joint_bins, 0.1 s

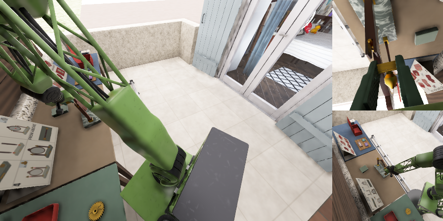R joints -11 25 126 -95 19 -56, 772 66 250, 54 -22 -82, 38 92 0, 26. Torso joints 661. Base. Camera -17 131 758, 36 -54 -76, -83 -56 0

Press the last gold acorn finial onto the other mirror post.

130 129 129 121 127 134 0 128 128 128 128
